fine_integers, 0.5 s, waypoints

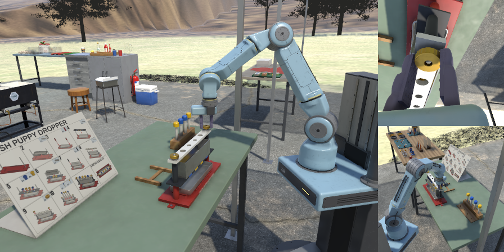R 504 -117 188, 0 0 -100, -99 14 0, 29. Camera 799 1012 596, -17 -93 -33, -98 19 -2
50397,-11740,18818,20613,-23673,-36,2877

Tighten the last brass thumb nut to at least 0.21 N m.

51347,-10678,18705,6195,-30787,-40,1975
